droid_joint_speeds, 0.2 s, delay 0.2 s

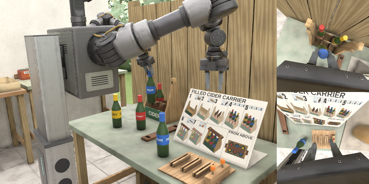R joints 122 45 -122 109 -75 18 126, 499 -353 339, 0 -1 -100, 41 -91 1, 42. L joints 114 30 -119 107 -67 -10 -2, 601 257 316, 41 10 -91, 23 -97 0, 28. Torso joints 774. Camera -362 -1081 592, 53 82 -23, 83 -55 -5

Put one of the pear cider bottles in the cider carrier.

[0.00, -0.01, 0.00, 0.00, 0.00, 0.00, 0.01, 0.62, 0.00, 0.02, 0.00, 0.01, 0.00, 0.00, -0.01, 1.00, 0.000]
